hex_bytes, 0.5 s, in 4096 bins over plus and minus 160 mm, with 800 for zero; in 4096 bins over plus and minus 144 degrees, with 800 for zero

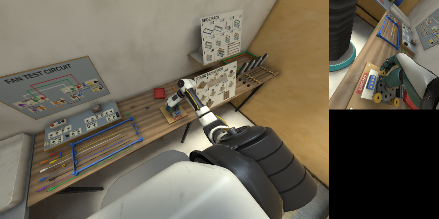R 58 661 455, 0 100 0, -93 0 -36, 11, tips 16 35 124, 24 61 125, 5 61 124, -10 40 59, -21 40 54. Base. Head -29 55. Camera 1553, 0 82 57, 100 0 0

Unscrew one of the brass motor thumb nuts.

7F38087F87FD80379AFFF7DE72585D81386182380286A82A7FA80B7ED7F78157E0800800800800800
